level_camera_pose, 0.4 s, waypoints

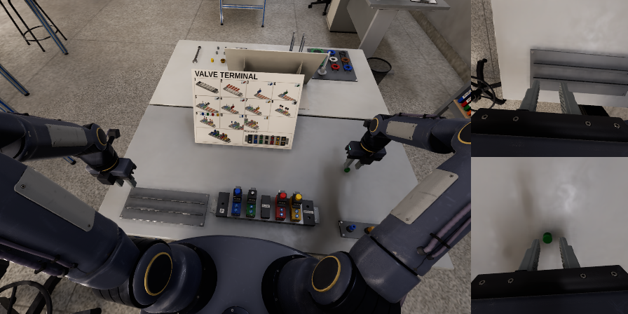R 453 694 416, 0 100 -1, 99 0 -10, 32. L -349 604 295, 0 100 -1, 99 0 -10, 32. Base. Head 6 57. Camera 737, 0 84 55, 100 0 0
R613673354500600499599500490032 L413651324500600499599500490032 B500500500 E500500

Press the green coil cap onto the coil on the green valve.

R612679354500600500599500490032 L413651324500600500599500490032
